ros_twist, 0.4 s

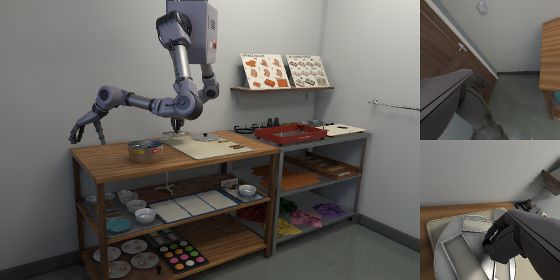R 246 -568 91, -1 -3 -100, -28 -96 3, 1, tips 14 39 123, 22 63 126, 5 46 123, -12 43 56, -28 40 51. L 353 346 232, 0 0 -100, -100 0 0, 96, tips 15 12 123, 26 -105 124, 5 -106 125, -16 -106 122, -40 -102 103. Base. Camera -378 1613 593, 17 -95 -24, -98 -18 3

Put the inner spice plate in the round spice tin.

right_twist: {linear: {x: 0.021, y: 0.085, z: 0.017}, angular: {x: -0.01, y: 0.01, z: 0.74}}
right_gripper: {position: 0.000}
right_thumb: {thumb_x: 0.000, thumb_y: 0.000, thumb_z: 0.000}
right_index: {index_x: 0.000, index_y: 0.000, index_z: 0.000}
right_middle: {middle_x: 0.000, middle_y: -0.012, middle_z: -0.010}
right_ring: {ring_x: 0.000, ring_y: 0.000, ring_z: 0.000}
right_little: {little_x: 0.000, little_y: 0.000, little_z: 0.000}
left_twist: {linear: {x: 0.000, y: 0.000, z: 0.000}, angular: {x: 0.00, y: 0.00, z: 0.00}}
left_gripper: {position: 0.096}
left_thumb: {thumb_x: 0.000, thumb_y: 0.000, thumb_z: 0.000}
left_index: {index_x: 0.000, index_y: 0.000, index_z: 0.000}
left_middle: {middle_x: 0.000, middle_y: 0.000, middle_z: 0.000}
left_ring: {ring_x: 0.000, ring_y: 0.000, ring_z: 0.000}
left_little: {little_x: 0.000, little_y: 0.000, little_z: 0.000}
cmd_vel: {linear: {x: 0.000, y: 0.000}, angular: {z: 0.000}}
